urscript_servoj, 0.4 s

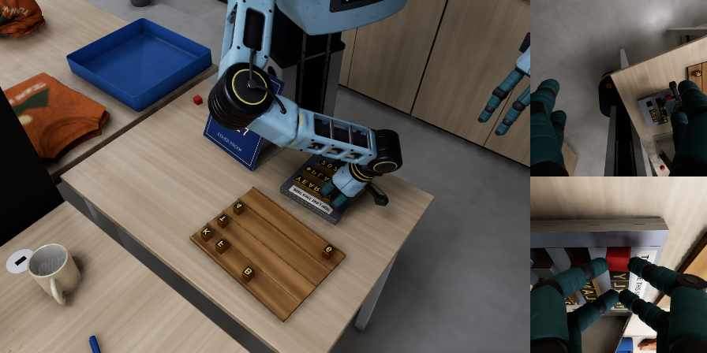R joints 63 39 -103 99 -100 84 -49, 314 -178 47, -39 -16 -91, 38 -92 0, 17, tips 18 -18 129, 19 16 128, -19 7 126, -19 -7 126. L joints 93 16 -78 77 -90 103 -29, 511 38 360, 0 0 -100, 0 -100 0, 112, tips 19 66 131, 19 -66 131, -19 -66 131, -19 66 131. Torso joints 746. Base. Camera 811 -626 836, -59 32 -75, 47 88 0
servoj([1.1074, 0.6779, -1.7944, 1.7261, -1.7379, 1.4574, -0.8507]) # right
rq_move(215) # right
set_thumb([0.018, -0.018, 0.129]) # right
set_index([0.019, 0.016, 0.128]) # right
set_middle([-0.019, 0.007, 0.126]) # right
set_ring([-0.019, -0.007, 0.126]) # right
servoj([1.6187, 0.2764, -1.3571, 1.3418, -1.5783, 1.8026, -0.5012]) # left
rq_move(0) # left
set_thumb([0.019, 0.066, 0.131]) # left
set_index([0.019, -0.066, 0.131]) # left
set_middle([-0.019, -0.066, 0.131]) # left
set_ring([-0.019, 0.066, 0.131]) # left
set_torso([0.746])
set_base([0.000, 0.000, 0.0000])

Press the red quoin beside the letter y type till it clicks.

servoj([1.1219, 0.6903, -1.7862, 1.7474, -1.7261, 1.4743, -0.8473]) # right
rq_move(183) # right
set_thumb([0.018, -0.023, 0.132]) # right
set_index([0.019, 0.023, 0.131]) # right
set_middle([-0.019, 0.022, 0.131]) # right
set_ring([-0.019, -0.022, 0.131]) # right
set_base([0.000, 0.000, 0.0003])
